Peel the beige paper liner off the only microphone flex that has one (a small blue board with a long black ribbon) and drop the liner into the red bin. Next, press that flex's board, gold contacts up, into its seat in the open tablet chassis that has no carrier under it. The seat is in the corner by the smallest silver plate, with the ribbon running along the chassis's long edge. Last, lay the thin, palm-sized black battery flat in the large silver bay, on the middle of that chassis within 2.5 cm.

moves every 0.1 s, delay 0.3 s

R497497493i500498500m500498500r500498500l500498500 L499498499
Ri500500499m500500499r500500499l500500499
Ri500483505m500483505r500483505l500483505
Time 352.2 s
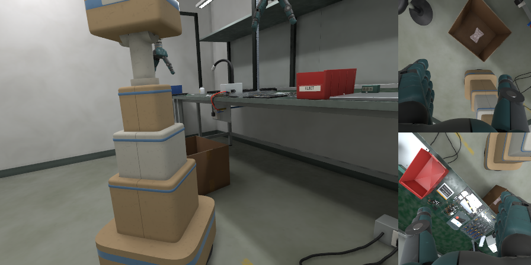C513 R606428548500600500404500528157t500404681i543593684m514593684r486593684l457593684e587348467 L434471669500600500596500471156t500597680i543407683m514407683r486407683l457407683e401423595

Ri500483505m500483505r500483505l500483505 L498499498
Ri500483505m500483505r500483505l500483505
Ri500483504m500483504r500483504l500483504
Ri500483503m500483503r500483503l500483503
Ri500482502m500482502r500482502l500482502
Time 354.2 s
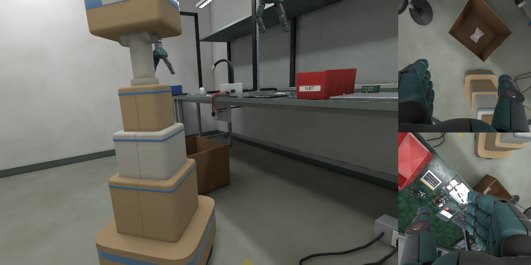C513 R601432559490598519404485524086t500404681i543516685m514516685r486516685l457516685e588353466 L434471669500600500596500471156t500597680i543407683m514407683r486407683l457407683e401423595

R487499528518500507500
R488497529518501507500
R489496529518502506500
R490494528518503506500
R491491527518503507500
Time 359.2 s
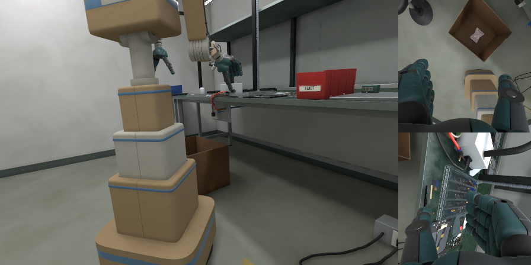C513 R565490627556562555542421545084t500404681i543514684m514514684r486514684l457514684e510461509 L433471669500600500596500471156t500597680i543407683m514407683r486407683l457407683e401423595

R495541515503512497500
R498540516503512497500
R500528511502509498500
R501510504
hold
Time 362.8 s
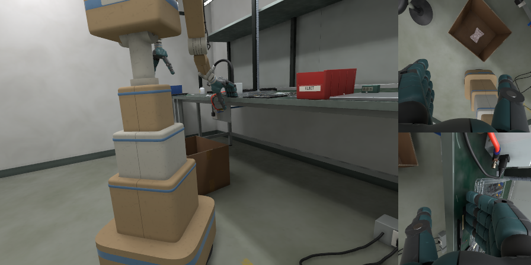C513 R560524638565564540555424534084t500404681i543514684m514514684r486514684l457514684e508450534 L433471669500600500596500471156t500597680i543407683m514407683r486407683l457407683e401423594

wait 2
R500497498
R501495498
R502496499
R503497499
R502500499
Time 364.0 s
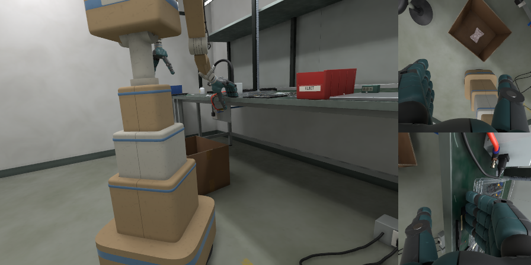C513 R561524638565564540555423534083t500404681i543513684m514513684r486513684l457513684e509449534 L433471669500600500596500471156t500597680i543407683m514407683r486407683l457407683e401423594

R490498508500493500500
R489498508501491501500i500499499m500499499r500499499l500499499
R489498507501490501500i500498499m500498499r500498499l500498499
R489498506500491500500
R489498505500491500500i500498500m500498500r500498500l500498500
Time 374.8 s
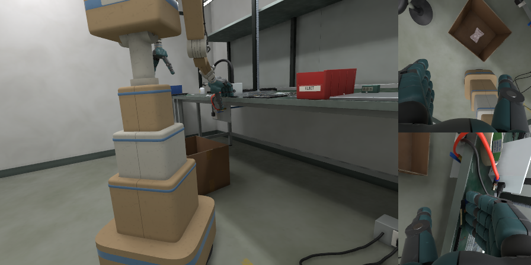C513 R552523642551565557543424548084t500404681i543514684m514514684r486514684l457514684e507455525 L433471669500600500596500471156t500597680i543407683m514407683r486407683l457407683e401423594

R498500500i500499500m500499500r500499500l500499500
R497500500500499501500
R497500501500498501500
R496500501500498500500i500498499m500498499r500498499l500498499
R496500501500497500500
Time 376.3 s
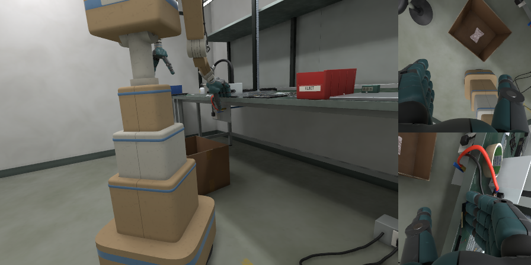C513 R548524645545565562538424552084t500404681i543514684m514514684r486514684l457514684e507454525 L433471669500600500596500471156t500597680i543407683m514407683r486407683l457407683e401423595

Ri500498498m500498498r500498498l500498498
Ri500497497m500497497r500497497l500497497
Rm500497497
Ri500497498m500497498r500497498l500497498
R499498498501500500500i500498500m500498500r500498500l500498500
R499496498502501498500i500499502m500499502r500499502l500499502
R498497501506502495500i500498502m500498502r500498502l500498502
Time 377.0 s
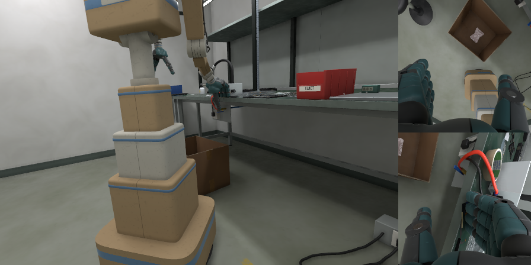C513 R547524646543564563537423553083t500404681i543513682m514513682r486513682l457513682e507454526 L433471669500600500596500471156t500597680i543407683m514407683r486407683l457407683e401423595

R497500504509501493500i500499502m500499502r500499502l500499502
R496501503507500495500i500502501m500501501r500502501l500502501
R497502500i500504500m500504500r500504500l500504500
R499502499i500505499m500505499r500505499l500505499
R500501499i500505499m500505499r500505499l500505499
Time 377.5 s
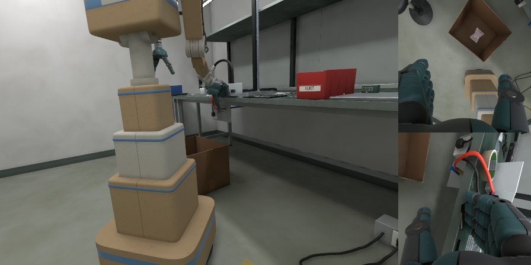C513 R546524647548556567532417545081t500404681i543511684m514511684r486511684l457511684e505454526 L433471669500600500596500471156t500597680i543407683m514407683r486407683l457407683e401423594

R500500498i500502498m500502498r500502498l500502498
R499499497i500499499m500498499r500499499l500499499
R498498497i500494499m500494499r500494499l500494499
R497498496i500492500m500492500r500492500l500492500
R497498496i500493501m500493501r500493501l500493501
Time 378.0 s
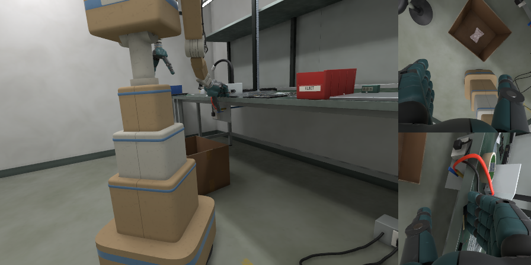C513 R545525648549553569531415543087t500404681i543517683m514517683r486517683l457517683e504454527 L433471669500600500596500471156t500597680i543407683m514407683r486407683l457407683e401423595

R497500496i500493501m500493501r500493501l500493501
R498501496
Ri500496499m500496499r500496499l500496499
Ri500498498m500498498r500498498l500498498
Ri500504499m500504499r500504499l500504499
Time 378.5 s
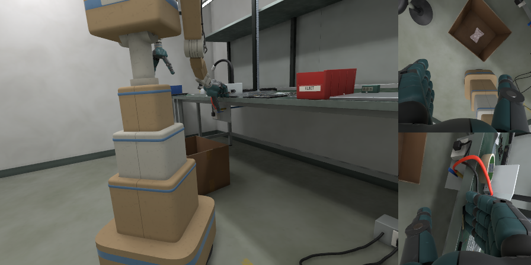C513 R544524648549553569531415543083t500404681i543512685m514512685r486512685l457512685e504454526 L433471669500600500596500471156t500597680i543407683m514407683r486407683l457407683e401423594

Ri500507499m500507499r500507499l500507499
R499499498i500507499m500507499r500507499l500507499
R501495500i500503498m500503498r500503498l500503498
R505494505500499500500i500498498m500498498r500498498l500498498
R508496507500498500500i500495500m500495500r500495500l500495500
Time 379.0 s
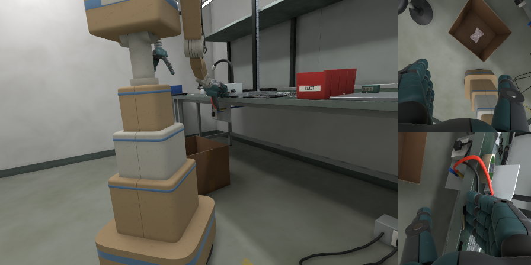C513 R544525647549553569531415543086t500404681i543516685m514516685r486516685l457516685e503454526 L433471669500600500596500471156t500597680i543407683m514407683r486407683l457407683e401423595

R506499504
R502501499i500496501m500496501r500496501l500496501
hold
R499499495500499500500i500497500m500497500r500497500l500497500
R499499495500498500500i500496499m500496499r500496499l500496499
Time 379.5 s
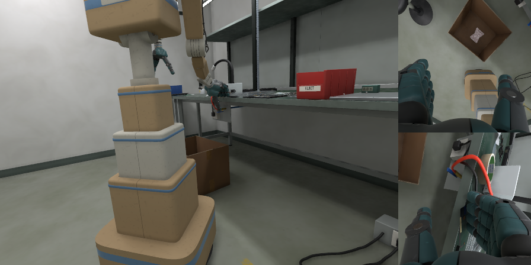C513 R546525650548554570530416544086t500404681i543515683m514515683r486515683l457515683e506453529 L433471669500600500596500471156t500597680i543407683m514407683r486407683l457407683e401423594

R499499494500497501500
R499500494500497501500i500496498m500496498r500496498l500496498
R499500494500498500500
Ri500497498m500497498r500497498l500497498
Ri500499498m500499498r500499498l500499498
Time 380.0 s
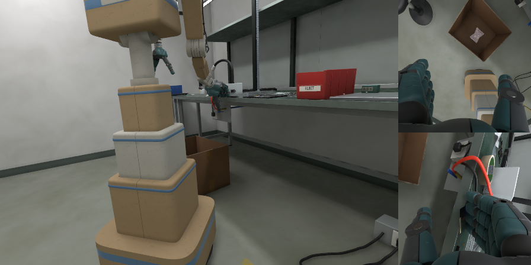C513 R546525649546553571529415545083t500404681i543513684m514513684r486513684l457513684e506454527 L433471669500600500596500471156t500597680i543407683m514407683r486407683l457407683e401423594

R499499496499500501500i500501499m500500499r500501499l500501499
R499497496i500502500m500502500r500502500l500502500
R497497494500502500500i500503502m500502502r500503502l500503502
R495497492500503500500i500503503m500503503r500503503l500503503
R496498494i500501502m500501502r500501502l500501502
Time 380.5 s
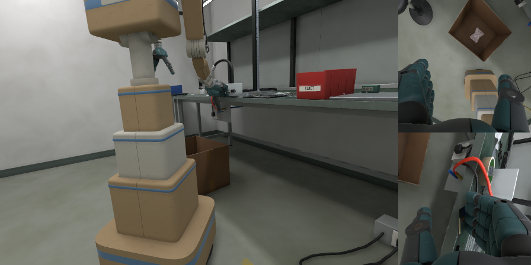C513 R545525649544553572528415545083t500404681i543512682m514512682r486512682l457512682e506454525 L433471669500600500596500471156t500597680i543407683m514407683r486407683l457407683e401423594

R499499497500501500500i500499500m500499500r500499500l500499500
Ri500498499m500498499r500498499l500498499
Ri500497498m500497498r500497498l500497498
Ri500496497m500496497r500496497l500496497
Ri500496497m500496497r500496497l500496497
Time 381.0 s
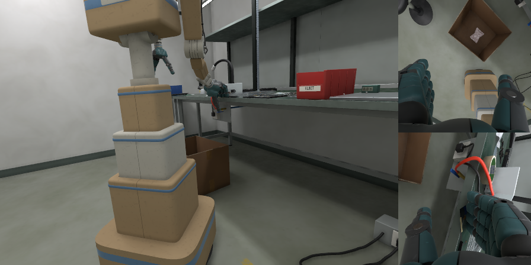C513 R544525647547554570529416545085t500404681i543515685m514515685r486515685l457515685e504455524 L433471669500600500596500471156t500597680i543407683m514407683r486407683l457407683e401423594

Ri500496498m500496498r500496498l500496498
Ri500498500m500498500r500498500l500498500
Ri500500502m500500502r500500502l500500502
Ri500501503m500501503r500501503l500501503
Ri500503503m500503503r500503503l500503503
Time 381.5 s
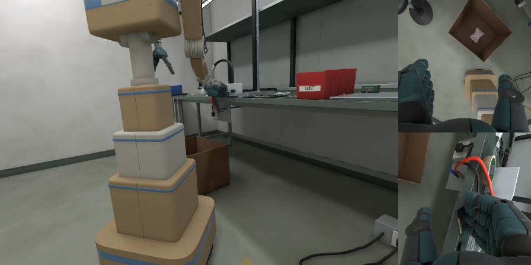C513 R544525647547553570529416545082t500404681i543511682m514511682r486512682l457511682e504455524 L433471669500600500596500471156t500597680i543407683m514407683r486407683l457407683e401423594

Ri500504502m500504502r500504502l500504502
Ri500504501m500504501r500504501l500504501
Rt500493495i500503499m500503499r500503499l500503499
Rt500501499i500503498m500503498r500503498l500503498
Rt500526508i500501498m500501498r500501498l500501498
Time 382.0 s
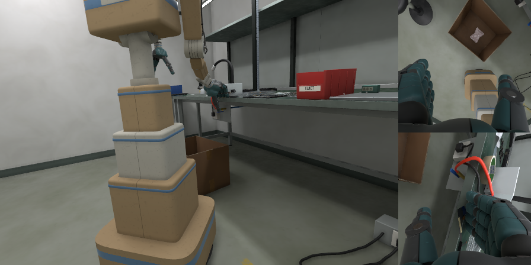C513 R544525647547554570529416545084t500404681i543514685m514514685r486514685l457514685e504455524 L433471669500600500596500471156t500597680i543407683m514407683r486407683l457407683e401423595

Rt500529509i500497499m500497499r500497499l500497499
Rt500529508i500496500m500496500r500496500l500496500
Rt500530505
Rt500530503i500498500m500498500r500498500l500498500
Rt500530501i500497500m500497500r500497500l500497500
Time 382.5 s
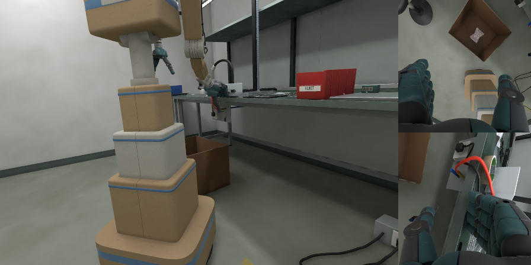C513 R544525647547554570530416545074t500417685i543517683m514517683r486517683l457517683e504455524 L433471669500600500596500471156t500597680i543407683m514407683r486407683l457407683e401423594

Rt500526499i500497499m500497499r500497499l500497499
Rt500521497i500497499m500497499r500497499l500497499
Rt500517497
Rt500514496
Rt500512495i500499499m500499499r500499499l500499499
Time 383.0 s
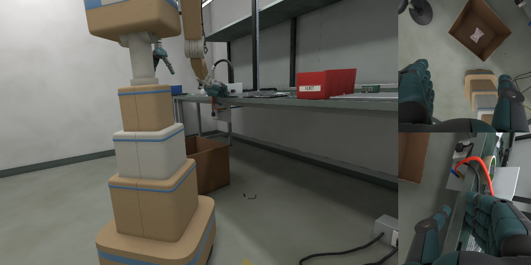C513 R544525647547554570529416545032t500455689i543513684m514513684r486513684l457513684e504455524 L433471669500600500596500471156t500597680i543407683m514407683r486407683l457407683e401423594

Rt500510495i500500499m500500499r500500499l500500499
Rt500510494i500501499m500501499r500501499l500501499
Rt500510494i500501500m500502500r500501500l500501500
Rt500511494i500501501r500501501l500501501
Rt500513493m500500501r500500501l500500501
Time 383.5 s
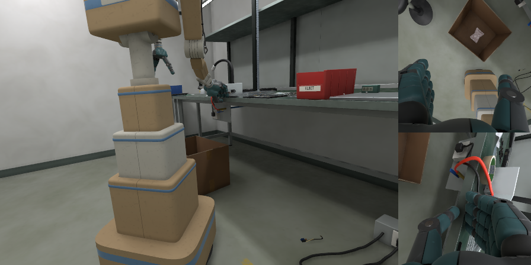C513 R544525647547553570529416545012t500475684i543513683m514513683r486513683l457513683e504455524 L433471669500600500596500471156t500597680i543407683m514407683r486407683l457407683e401423594

Rt500516492i500499501m500499501r500499501l500499501
R500496499t500519491i500497501m500497501r500497501l500497501
hold
R501496498500500501500t500494504i500499499m500499499r500499499l500499499 L499497499
R500493492497498502500t500487507i500498497m500498497r500498497l500498497 L492495500502500499500
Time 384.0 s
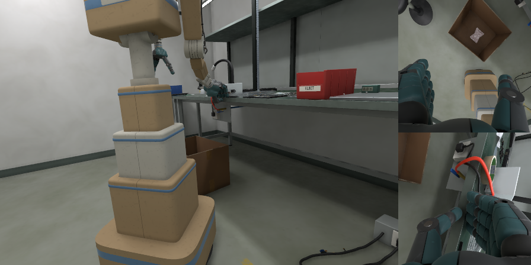C513 R544525646547554570529416545006t500483679i543515684m514515684r486515684l457515684e504455524 L433471669500600500596500471156t500597680i543407683m514407683r486407683l457407683e401423594

R498489483494496504500t500484508i500500498m500500498r500500498l500500498 L486492500504500499500
R497486471491495506500t500491505i500500499m500500499r500500499l500500499 L483491499504500499500
R499487463489495507500t500499500 L483491500504500499500
R501492471492496506500t500503499i500500501m500500501r500500501l500500501 L488493500503500499500
R501497487t500504498 L496497500
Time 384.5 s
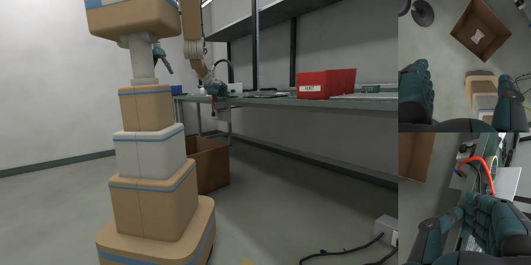C513 R543523643543559569531419550006t500481681i543513683m514513683r486513683l457513683e503457519 L430470670501600502596500471156t500597680i543407683m514407683r486407683l457407683e397425594

hold
hold
hold
L500497497
R500498498
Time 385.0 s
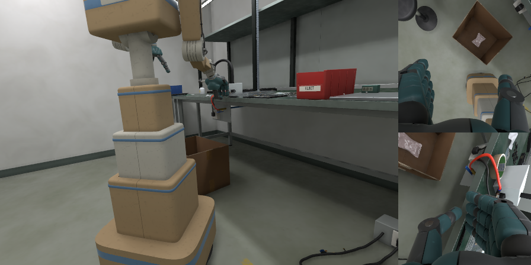C513 R543520632534569563534428561008t500480681i543513684m514513684r486513684l457513684e503461509 L425468670502600506596500471156t500597680i543407683m514407683r486407683l457407683e393427593

R500500499 L500500498
R500503499e504503505 L500503499e503500503
R501507499e503508505 L500507499e503505504
R501511499e503512505 L500510499e503509503
R500513499e503515505 L501513498e503512503
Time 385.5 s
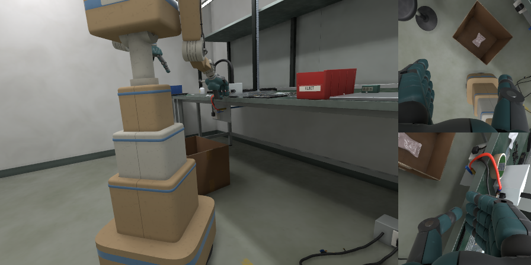C513 R543520632535569563534428560007t500481681i543513684m514513684r486513684l457513684e503461509 L425468670502600507596500471156t500597680i543407683m514407683r486407683l457407683e393427593

R500516499e503518504 L501516498e503515503
R500525498e504520505 L501520499e503517503
R500536498e507520506 L501524500e503519502
R501546498i500497499m500497499r500497499l500497499e510519506 L503526501e502520501
R501552499i500494499m500494499r500494499l500494499e513519506 L504523502e501520501
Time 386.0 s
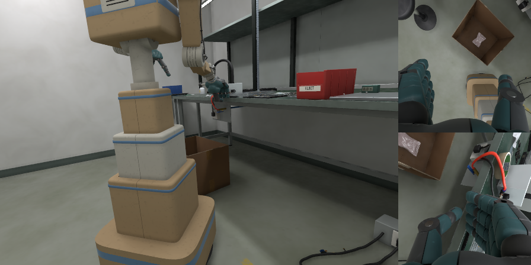C513 R543525632536567564532426559007t500481681i543514684m514514684r486514684l457514684e502468509 L425476670502600507596500471156t500597680i543407683m514407683r486407683l457407683e393435593

R503501502499500502500e500502500 L504491503e498499503
R504499502498499504500e505488501 Le497486501
hold
R500504496 L496500493
L496497494
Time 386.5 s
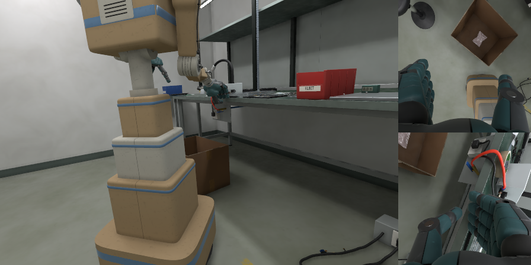C513 R542526631545562565527422556011t500481681i543517685m514517685r486517685l457517685e497477508 L424485669502600506596500471156t500597680i543407683m514407683r486407683l457407683e394443593

R498503493 L496496498
R496498486 L492494500502500499500
R496494478497499505500 L487491500504500499500
R499491472493497509500 L484491499504500499500
R503491468490496511500 L484491500504500499500
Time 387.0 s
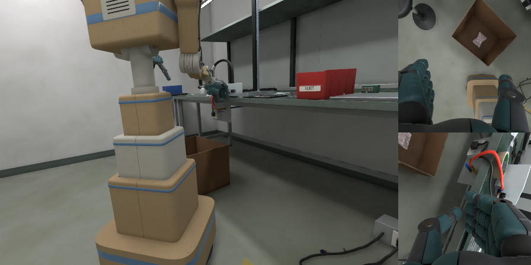C513 R543525633542563566528422556006t500481681i543512684m514512684r486512684l457513684e499474508 L424482670502600507596500471156t500597680i543407683m514407683r486407683l457407683e392441593

R505493466489495512500 L485491501504500499500
R508496463491498510500 L485492501503500499500
R512498458495503506500 L486492500503500498500
R515501454497507503500 L485492500504500499500
R517502453498509501500 L484491500504500499500
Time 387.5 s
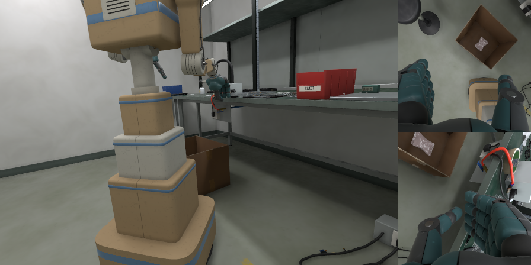C513 R544522618528577558535436568004t500481681i543511683m514511683r486511683l457511683e503476499 L416478671504599514596500471156t500597680i543407683m514407683r486407683l457407683e384443591

R518503453498509501500 L484491500504500499500
R518503453498509501500 L485492501504500499500
R518503453499509501500 L486492501503500499500
R518503453499509501500 L485492501503500499500
R518503453498509501500 L485492501504500498500
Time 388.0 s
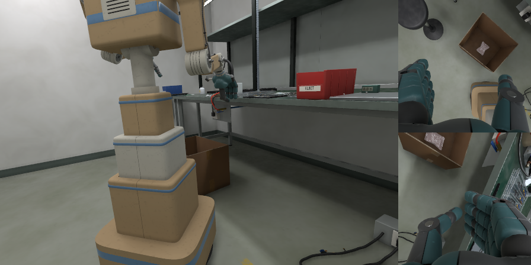C513 R552523594529582550547442567004t500481681i543510683m514510683r486510683l457510683e508478482 L407474672506598521596500471156t500597680i543407683m514407683r486407683l457407683e374444588

R518503454498509501500 L485492501504500498500
R517503453498510500500 L485492500504500499500
R515503453499511500500 L485491501504500499500
R514503453500514499500 L485492500504500499500
R513504453500516498500 L485492501504500499500
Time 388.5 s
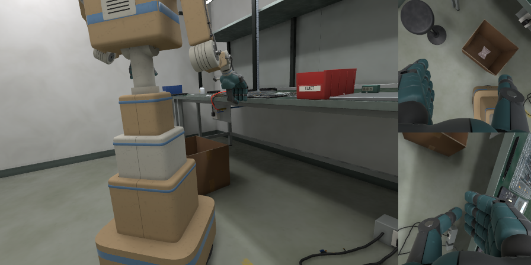C513 R563525569535584542559445560004t500481681i543510683m514510683r486510683l457510683e515474461 L399471673509596528596500471156t500597680i543407683m514407683r486407683l457407683e363443586

R512504453500517498500 L484492501503500499500
R511504453500518498500 L484492501503500499500
R511503453500518498500 L485491501504500499500
R512503453500517498500 L485491501504500498500
R512504453500517498500 L485492500504499498500
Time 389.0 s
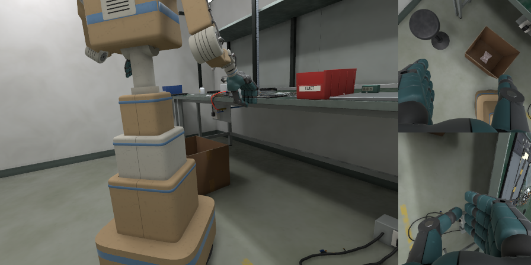C513 R572528543546583531572444542004t500481681i543510683m514510683r486510683l457510683e516467443 L390467674510593534596500471156t500597680i543407683m514407683r486407683l457407683e353441583

R511504453500518498500 L485492500504499499500
R512504453500518498500 L485492501504500499500
R512504453500517498500 L485491501504500499500
R510503462500514499500 L488493500503500499500
R504501481 L495495499
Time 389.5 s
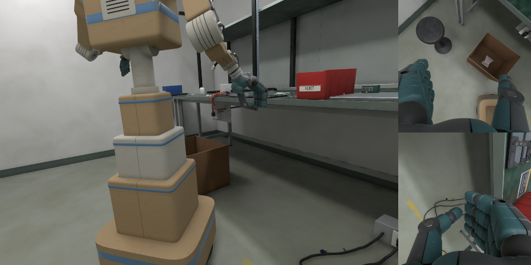C513 R579530517557581514580442515004t500481681i543510683m514510683r486510683l457510683e515460430 L382463675512590541596500472156t500597680i543407683m514407683r486407683l457407683e343437579

R501500496
hold
L500499499
R500499499
hold
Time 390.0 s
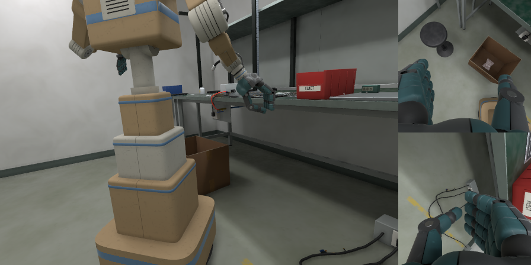C513 R583531502559580504580441499004t500481681i543510683m514510683r486510683l457510683e518454424 L377461675514588545596500471156t500597680i543407683m514407683r486407683l457407683e337434576

R500500499 L500497497
R501501499 L500496497
L500497498
hold
hold
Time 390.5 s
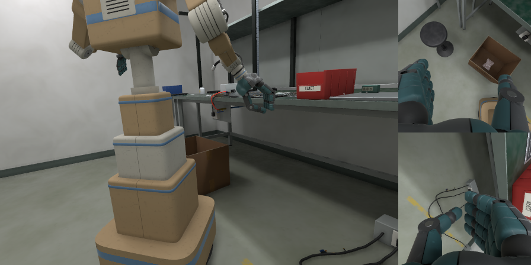C513 R583531502559580503580440500004t500481681i543510683m514510683r486510683l457510683e518455425 L377461675514588545596500471156t500597680i543407683m514407683r486407683l457407683e336434576

hold
R500501499 L500500499
R500505499e499508502 L500504499e502507501
R500509499e500512502 L500509498e502512501
R500512499e500515501 L501512498e501515501
R500515499e501518501 L500514499e501517502
R500519499e500521502 L500518499e501521502
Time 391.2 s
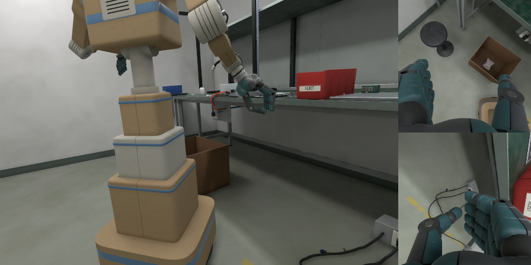C513 R583533502560580503580440500004t500481681i543510683m514510683r486510683l457510683e518456425 L377462675514588545596500471156t500597680i543407683m514407683r486407683l457407683e336435576

R500522499e500522503 L500521499e502522501
R501525499e498523504 L501524499e502524500
R501524499e499523503 L501523498e502523500
R500520499e500521502 L500519498e501521501
R500518499500500500500e501520501 L500516499e501519502
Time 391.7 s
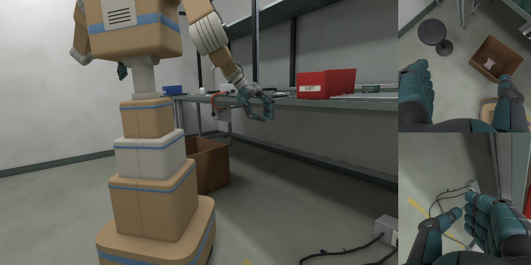C513 R583543502560580503580440500004t500481681i543510683m514510683r486510683l457510683e518465425 L377472675514588545596500471156t500597680i543407683m514407683r486407683l457407683e336445576

R500518499e501520502 L500517499e501520502
R501519499e501520502 L501518499e501521502
R501519499e502520501 L501518499e501520502
R500519499e501520501 L500518499e501520502
R500518499e501520501 L500517499e500520502
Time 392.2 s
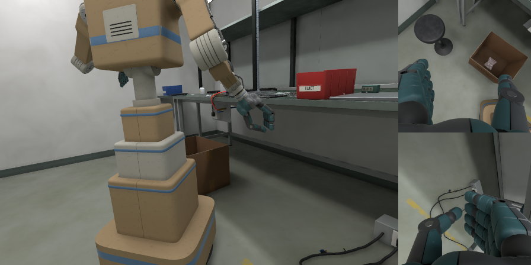C513 R583555502560580503580440500004t500481681i543510683m514510683r486510683l457510683e517477426 L377484675514588545596500471156t500597680i543407683m514407683r486407683l457407683e335456576

R500519499e501520502 L500519499e501521502
R500519499e501520502 L500519499e501520502
R500519499e501519502 L500518498e500520502
R500520499e501520502 L500519498e500520502
R500520499e502520502 L500519499e500520502
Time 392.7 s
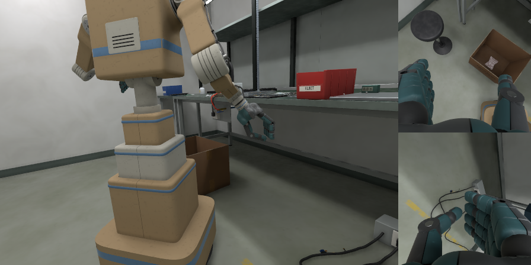C513 R583566501560580503580440500004t500481681i543510683m514510683r486510683l457510683e518487426 L377496675514588545596500471156t500597680i543407683m514407683r486407683l457407683e335467576

R500520499e502520502 L501519499e501521502
R501519499e502520502 L501518499e500520503
R501520499e502520502 L500519499e500520502
R500519499e502519502 L500518499e500519503
R500520499e501520502 L500518499e500520502
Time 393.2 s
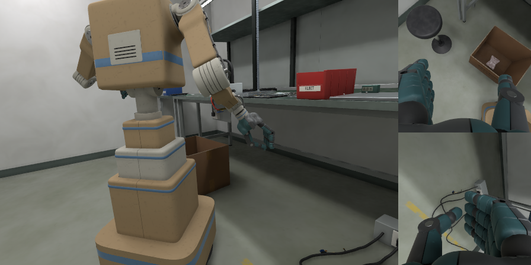C513 R583578501560580503580440500004t500481681i543510683m514510683r486510683l457510683e518497426 L377508675514588545596500471156t500597680i543407683m514407683r486407683l457407683e333478576

R500519499e502519502 L500517499e499519503
R500520499e502520502 L501519499e499520502
R500520499e502519502 L501519498e499520503
R500521499e501519502 L500519498e499519502
R500519499500500500500e502518502 L499518499e499518503
